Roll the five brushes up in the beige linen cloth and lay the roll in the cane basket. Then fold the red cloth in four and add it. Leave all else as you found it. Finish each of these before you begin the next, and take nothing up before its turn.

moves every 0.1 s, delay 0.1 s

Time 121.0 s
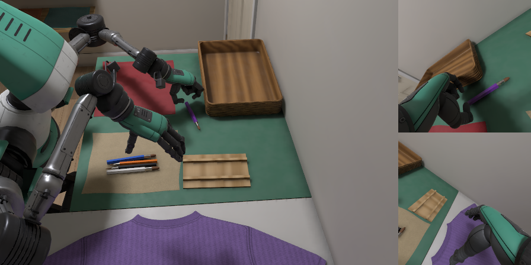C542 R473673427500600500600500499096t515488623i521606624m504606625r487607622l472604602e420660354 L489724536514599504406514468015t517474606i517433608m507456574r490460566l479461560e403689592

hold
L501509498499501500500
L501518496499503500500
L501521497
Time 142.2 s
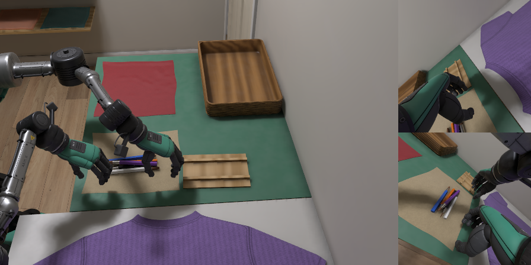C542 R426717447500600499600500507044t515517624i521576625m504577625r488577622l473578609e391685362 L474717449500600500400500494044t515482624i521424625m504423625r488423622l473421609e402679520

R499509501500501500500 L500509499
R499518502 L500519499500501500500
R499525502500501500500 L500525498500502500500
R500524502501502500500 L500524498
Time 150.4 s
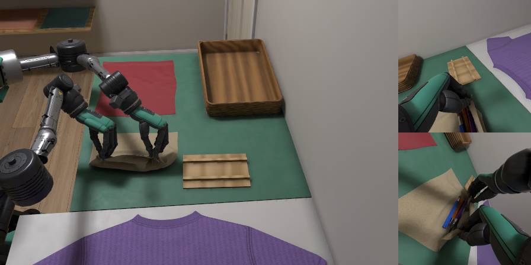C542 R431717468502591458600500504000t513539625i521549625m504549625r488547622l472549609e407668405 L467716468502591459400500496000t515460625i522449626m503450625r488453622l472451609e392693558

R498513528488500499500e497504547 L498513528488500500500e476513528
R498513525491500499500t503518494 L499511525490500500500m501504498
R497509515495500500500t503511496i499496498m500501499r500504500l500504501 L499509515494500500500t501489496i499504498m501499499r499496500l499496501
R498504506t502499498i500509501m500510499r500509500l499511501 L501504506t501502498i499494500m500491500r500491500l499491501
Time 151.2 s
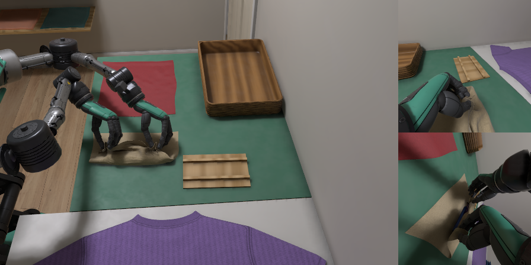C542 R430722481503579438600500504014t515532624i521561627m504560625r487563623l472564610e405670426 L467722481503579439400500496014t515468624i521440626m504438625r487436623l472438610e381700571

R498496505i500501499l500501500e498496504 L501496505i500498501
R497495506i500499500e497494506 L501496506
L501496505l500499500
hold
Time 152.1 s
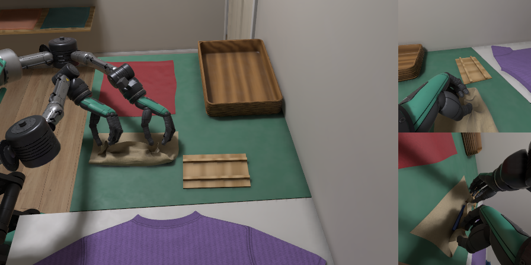C542 R429721484503579438600500504022t515528624i521565626m504565625r487566621l472568609e404668429 L468720483503579439400500496022t515472624i521434626m504435625r487434621l472432609e381699571

R495479513517500501500e500491489 L504481514518500501500i500490500
R495490514519500501500e499488488 L503491515520500501500
R495497515520500501500e497482485 L504497516520499501500
R494499515521500501500e499489485 L504499517520499501500
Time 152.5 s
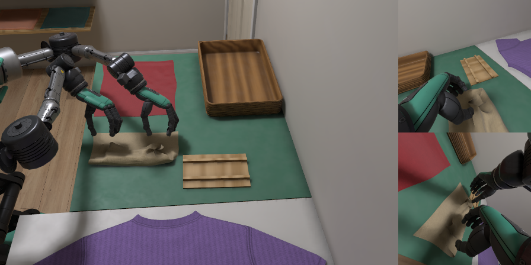C542 R427715489502590456600500504043t515518624i521576626m504576625r487576622l472578609e404665425 L469715489502590457400500496043t515482624i521424625m504424625r487424621l472422609e384693569

R494499516521500501500e502499485 L504499517521500501500
R494501516521499501500e505508483 L504500517521500501500
R494505517520499501500e505510485 L505504518520500501500
R494508517518500501500 L505506518518500501500
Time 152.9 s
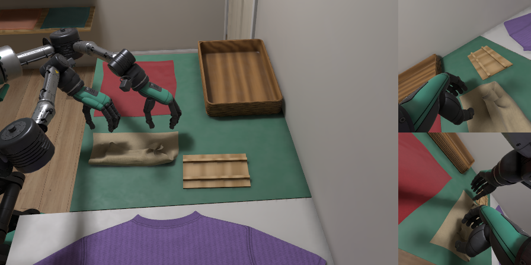C542 R425715496501598483600500505044t515517624i521576626m504576625r487576622l472579609e405663418 L470715497501599483400500495044t515483624i521424625m504424625r487423621l472421609e387687565

R495506512512500501500 L503504512512500500500
hold
hold
hold
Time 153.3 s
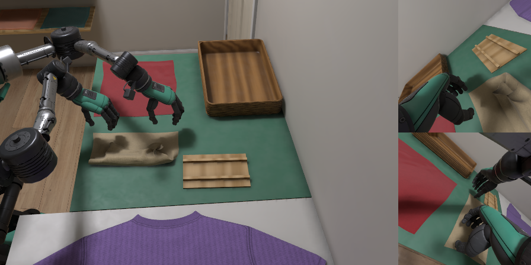C542 R423718502500600500600500505044t515517624i521576626m504576625r487576622l472579609e406666415 L472717503500600501400500495044t515483624i521424625m504424625r487423621l472421609e389685563

hold
hold
L499501499
hold
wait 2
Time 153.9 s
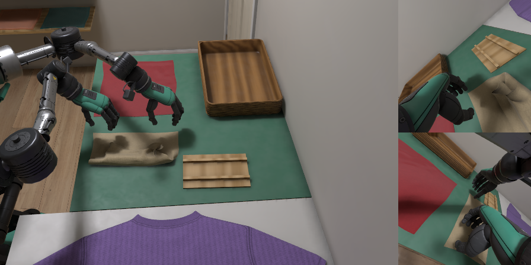C542 R423718502500600500600500505044t515517624i521576626m504576625r487576622l472579609e406666415 L472717503500600501400500495044t515483624i521424625m504424625r487423621l472421609e389685563

R500501500 L500501500
R499509500500501500500 L500509498500501500500
R499518500500503500500 L499519495500503500500
R498524499500504500500 L499525493500504500500
R499524499 L499524494499503500500
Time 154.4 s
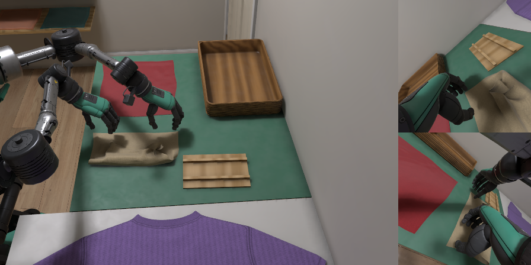C542 R423722502500600500600500503044t515517624i521576626m504576625r487577622l472579609e406668416 L472722501500600501400500497044t515483624i521424625m504424625r487423621l472421609e389687563

R499517500500502499500 L500517496
R499509500 L500509498
R499503500 L500503499
R499503500 L499503500
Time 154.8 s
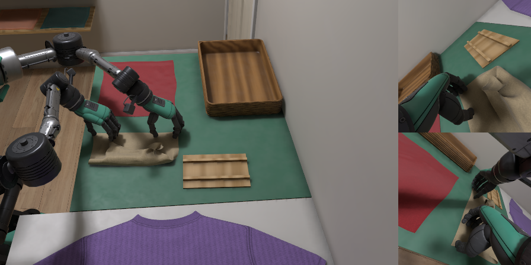C542 R423728502501600500600499500044t515517624i521576626m504576625r487577622l472579609e407671417 L472728500500600500400500499044t515483624i521424625m504424625r487423621l472421609e389690563

L499504500
R500503500 L499505500
R504503500 L496504500
R507503500t500499501 L492504500
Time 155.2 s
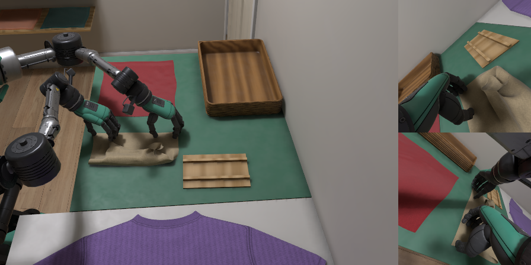C542 R423728502501600500600499500044t515518624i521577626m504576625r487577622l472579609e407671417 L472728500501600500400501499044t515483624i521423625m504424625r487423621l472421609e388691564

R510503500 L490504501i500501500m501500501
R511503500i500501500 L490504501
R512503499500500500500t500503500 L489504501t500500501i500502500
R511503499t501505500 L490504501m500500501
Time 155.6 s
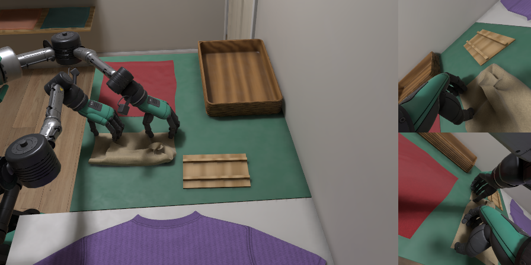C542 R426728502500600500600500500048t514513625i521576625m504576625r487577622l472579609e407672417 L468728500501600500400501499044t515483624i521423625m505423625r487423621l472421609e387691565

R508503500i500498500r500496500l500496500 L493505501
Rt501510499i500495500m500498500r500494500l500494500 Lt499498500i500503500m499503500r500503500l500503500
Rt501514498i500493499m500496500r500494500l500494500 L499504500t500496500i500505500m499505500r500505500l500505500
Rt501516497i500492498m500495499r500496500l500496500 Lt500496500i500505500m500505500l500506500
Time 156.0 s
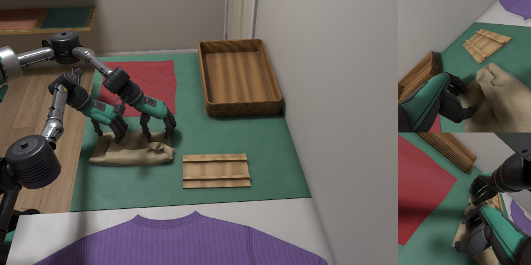C542 R428728502500600500600500500041t515518624i521573625m504575625r487572622l472574609e407672417 L466728500501600500400501499039t515480624i521426625m504425625r487425621l472423609e386691567

R501502500t501513498i500493499m500495500r500496500l500496500 L500504501t500496500i500505500m500505500r500505500l500505500
Ri500494499m500495499r500496500l500496500 Lt500495500i500505500m500505500r500505500l500505500
R500502500t500505499i500495500m500496500r500495500l500496500 Lt500495500i500505500m500505500r500505500l500505500
Rt500505499i500495500m500496500r500495500l500495500 Lt500495500i500505500m500505500r500505500l500505500
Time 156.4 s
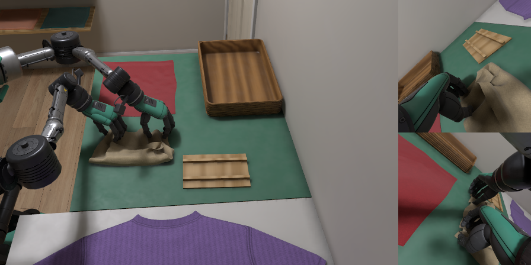C542 R429729502501600500600499500018t516533622i521564624m504569624r487567622l472569609e407672417 L466728500500600500400500499030t515477625i521432625m504431625r487431621l472430609e386691567

R500503500m500496500r500496500 Lt500494500i500505500m500505500r500505500l500505500
Rt500504499i500497499r500497500l500496500 Lt500494499i500505500m500505500r500505500l500505500
Rt500503499i500497499m500497500r500497500l500496500 Lt500493499i500505500m500505500r500505500l500505500
Rt500503500i500497500r500497500 Lt500494499i500505500m500505500r500505500l500505500
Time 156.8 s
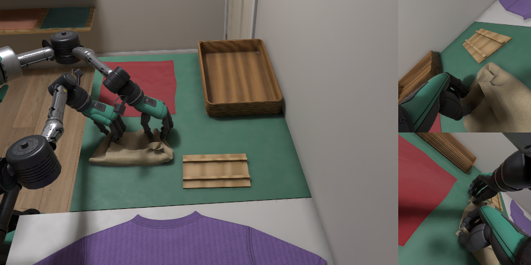C542 R429729502501600500600499500009t516538621i521559623m504564624r487562622l472564609e407673417 L465728500500600500400500499019t515472625i521438625m504437625r487438622l472436609e386691567

Rm500498501 Lt500496500i500505500m500504500r500505500l500505500
R500503500t500502500r500498500l501498500 Lt500497500i500505500m500504500r500505500l501505500
Rt500503499i500498500m500498500r500498500 Lt500497500i500505500m500504500r500505500l501505500
Ri500497500m500498500r500497500l500497500 Lt500496500i500505500m500504500r500505500l500505500
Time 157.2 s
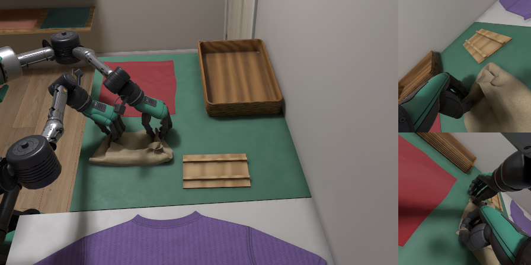C542 R429729502501600500600499500003t516541621i521556623m504561624r487559622l472561609e407673417 L466728500501600500400501499008t515467624i521445625m504443625r487444622l472442609e386691567

Lt500495500i500505500m500504500r500505500l500505500
Rt500503500m500498501r500498500 Lt500495500i500505500m500504500r500505500l500505500
Rl500499500 Lt500495500i500505499m500504500r500505500l500505500
Rt500504499i500497499m500498500r500498500l500499500 Lt500494500m500504500
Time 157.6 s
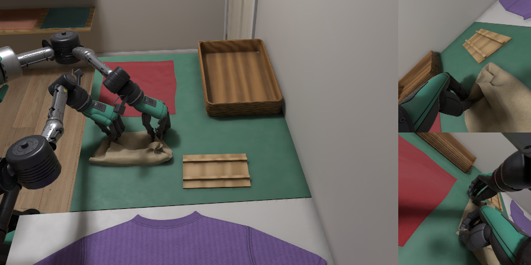C542 R429729502501600500600499500001t516541621i521555624m505559624r487556622l472558609e407673417 L465728500500600500400500499000t515464625i521450626m504448625r487450622l472448609e386691567

Rt501505499i500496499m500498500r500498500l500498500 Lt500493499m500505500
Rr500498500l500498500 Lt500495499m500501500
R500503500 Lt501489497i499507498m500502499
Rt501505498i500495499m500499500r500499500l501498500 Lt501483494i499510496m501503498
Rt501506498m500498500r500499500 Lt502481493i499511496
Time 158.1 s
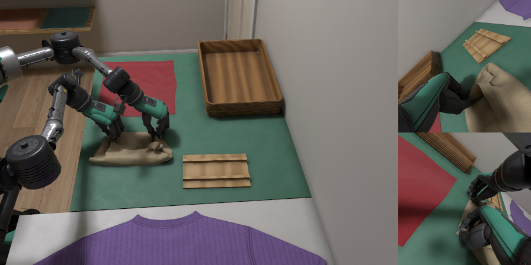C542 R429729502501600500600499500000t516542622i521555624m505557624r487554622l472556609e407673416 L465728500500600500400500499000t515463625i521450626m504451626r487452622l472451609e386691567

L501504501
Ri499495499r500499500l500499500 Lm500504498
Rt501507498r500498500
Ri499494499m500499500l500499500
Ri500494498l500499500
Rt501508497m500498500r500499500l500499500
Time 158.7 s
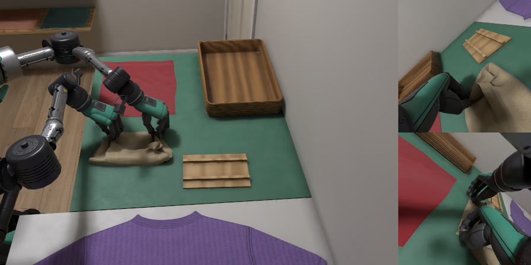C542 R429729502501600500600499500000t515541622i521554625m505555624r487552622l473554609e407673416 L465728500500600500400500499000t515463625i522451625m504451625r487453622l472451609e386691567

R499503500t501509497i500494498l500499500
R499503500
Rr500499500l500499500
Rt501509497i499493498m500498499
Rl500499500
R500504500r500499500
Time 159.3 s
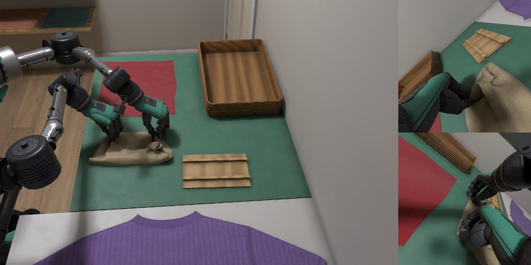C542 R429728502501600500600499500000t515541623i521554625m504554624r487550622l472552609e407672416 L465728500500600500400500499000t515463625i522451625m504452625r487453622l472451609e386691567

Rl500499500
Ri500493497m500498499
R500503500
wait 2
R500499500 L500500500
R500495500 L500496500
R500490498 L501490498
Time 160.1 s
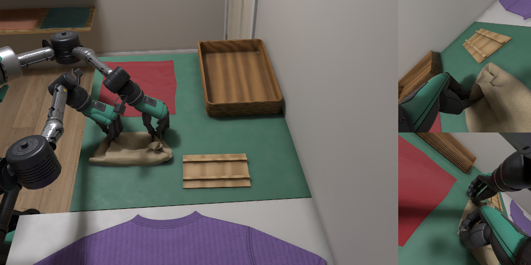C542 R429728501501600500600499500000t515542623i522553625m504554624r487549622l472551609e407672416 L465728500500600500400500499000t515463625i522451625m504452625r487453622l472451609e386691567

R500485494 L500484495
R499481490 L500480491
R500480489 L500480489
R500486493 L500486492
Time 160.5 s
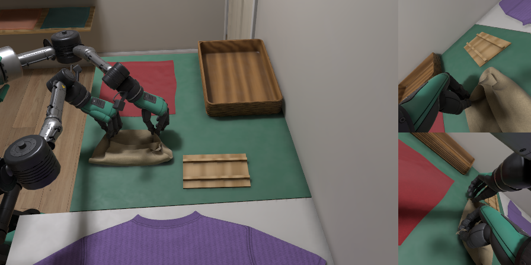C542 R429723499501600500600499500000t515542623i522553625m504554624r487549622l472551609e407670414 L466723498500600500400500499000t515463625i522451625m504452625r487453622l472451609e387689565

hold
hold
hold
hold
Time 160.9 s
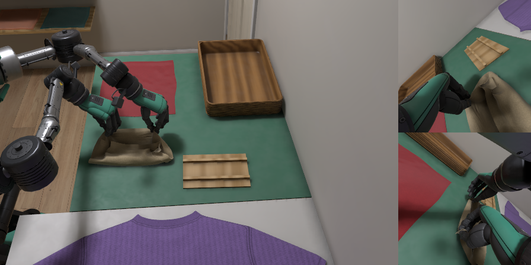C542 R429720498501600500600499500000t515542623i522553625m504554624r487549622l472551609e407669412 L466719496500600500400500499000t515463625i522451625m504452625r487453622l472451609e389688563

hold
R500493487506500500500 L500494487507500500500
R500487474513500501500 L500488474513500500500
R501485464517500501500e494505439 L500486463517501500500
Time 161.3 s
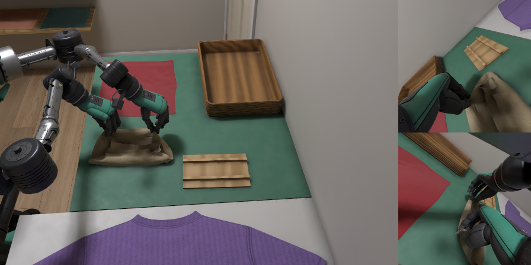C542 R429718496501600505600499500000t515542623i522553625m504554624r487549622l472551609e407669410 L466718494500600505400500499000t515463625i522451625m504452625r487453622l472451609e390687562

R500489463518500500500 L500489462518500500500
R500494464517500500500 L500494463518500500500
R500500463517500501500 L500500463517500500500e515485447
R501506462516500501500 L500507462516500500500
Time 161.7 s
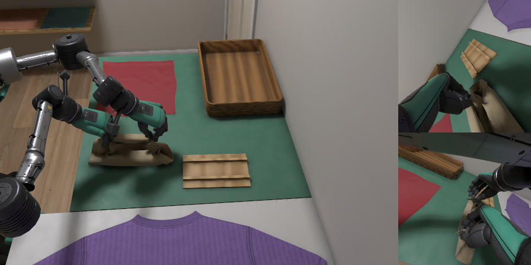C542 R429714482500596529600500500000t515542623i522553625m504554624r487549622l472551609e404673385 L466714480499596529400500499000t515463625i522451625m504452625r487453622l472451609e399681543

R500512463515500501500 L500512463515500500500
R500516468513500500500 L500516467513501500500
R500517474510500500500 L501517474510501500500
R499511485506500500500t501503499i499498499m500502500r500505500l499505500 L501512485506500500500t501489496i499503499m500497500r500495501l499495501
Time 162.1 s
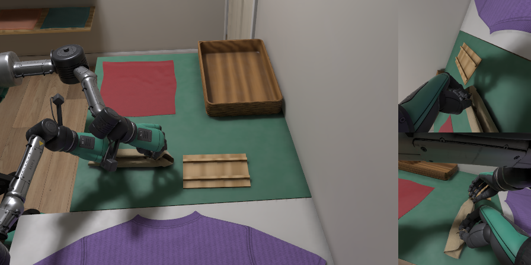C542 R429719468500588547600500500000t515542623i522553625m504554624r487549622l472551609e392683363 L466719467499588547400499500000t515463625i522451625m504452625r487453622l472451609e402678523

R498505494t501492501i499508500m500509501r500514501l499510500 L502505494t500502498i499491501m500489500r500490500l499487501
R497500500t500485502i499514501m500513501r500516500l500517500 Lt500511499i499487500m500485500r500481500l500479501
Rt500483502i500515501m500512501r501511500 L502500501t500513500i499482501r500486500l501484500
R498499500t500489501i500509500r500508499l500510500e500496500 L502500500i500485499m500489500r501492499l501494499
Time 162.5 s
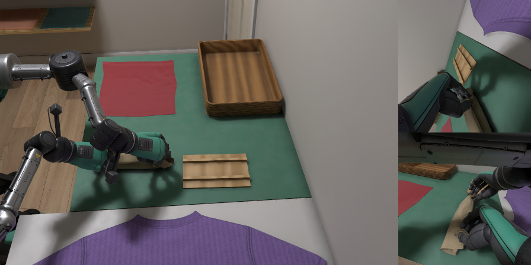C542 R428721466500587550600500500016t515532624i521563625m504564625r487563622l472564609e387686358 L467721464499586550400499499011t515468624i521443627m504440625r487439622l471435611e402680516

R498499499t500496500i500503500l501504500 L503499499i500491499r500495500l501497499
R497499498 L502498497t500501500
R497498497 L502497496r500497500
R497497496 L502497495
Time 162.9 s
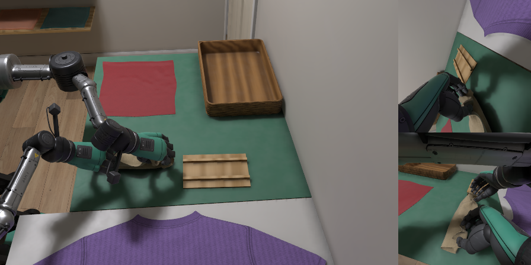C542 R428721465500587550600500500028t515525624i521569626m504568625r487569621l473571609e387685357 L468720464499586550400499499029t515475624i521431625m504432625r487432622l472430610e402680515

R498496495 L502496495
R498497496 L501497497
Li500501500
hold
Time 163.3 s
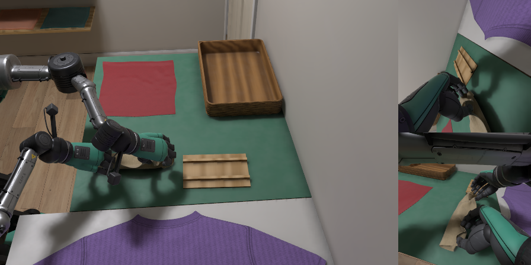C542 R427720464500587550600500500028t515525624i521569626m504568625r487569621l473571609e385685356 L469719462499586550400499499029t515475624i521431625m504431625r488431621l473429609e402679513

hold
hold
R484488493499500500500t500498500i500502500m500502500r500502500l500502500 L497491501498506502500t500503500i500497500m500497500r500497500l500497500
R470477483497500500500t500492500i500507500m500508500r500508500l500508500 L494483503496512503500t500509500i500491500m500492500r500491500l500491500
R473474469491499500500i500507500 L492482506495517504500t500514500i500486500m500487500r500488500l500487500e500491532
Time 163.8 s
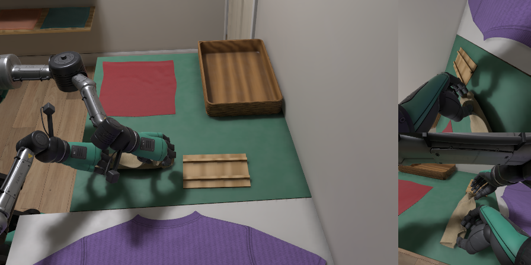C542 R425718463499587550600501500029t515525624i521569626m504569625r487569621l473571609e384684355 L468719462500587550400499502029t515475624i521432625m504431625r488430621l473429610e402679514

R487480458485498500500 L491489506495518504500t500517500i500483500m500484500r500484500l500484499
R499485451482498500500 L492496506495519505500t500518500i500482500m500482500r500484500l500484497
R503488449481498500500 L492499506495518505500r500487500
R504488450481498500500 L492499507495518505500
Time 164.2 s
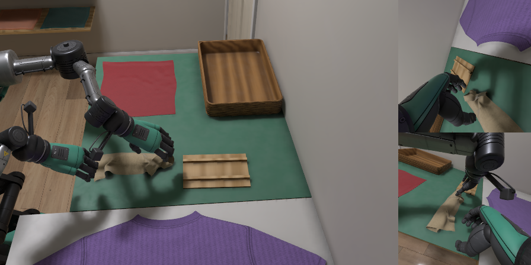C542 R419710445500595532600500502043t515518624i521576626m504576626r487577621l473578609e374680348 L465714464507590542405493529072t515496625i521409626m504410625r488410622l472408608e402677527

R504488450481498500500 L491498506494518505500
R504488450481498500500 L491499506494519505500
R504489453482498500500 L492499506495519505500
R503493469488499500500 L492499506495518505500e494505522
